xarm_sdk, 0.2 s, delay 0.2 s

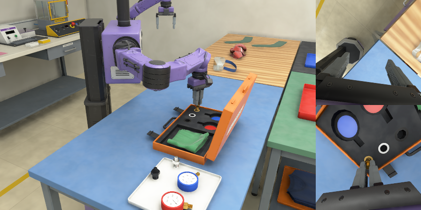R 394 -238 73, 0 0 -100, -87 -50 0, 11. L 279 420 291, 0 0 -100, 100 0 0, 94. Base. Camera 175 -1412 643, 3 89 -45, 100 -3 0
right.set_servo_cartesian([394.1, -238.4, 72.5, -180.0, 0.0, -60.2])
right.set_gripper_position(102)
left.set_servo_cartesian([279.2, 420.1, 291.5, 180.0, 0.2, 90.1])
left.set_gripper_position(850)
base.move(0.0, 0.0, 0.0)

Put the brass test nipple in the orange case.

right.set_servo_cartesian([393.9, -238.2, 69.4, -180.0, 0.1, -60.2])
right.set_gripper_position(0)
left.set_servo_cartesian([279.0, 420.0, 291.5, 180.0, 0.2, 90.1])
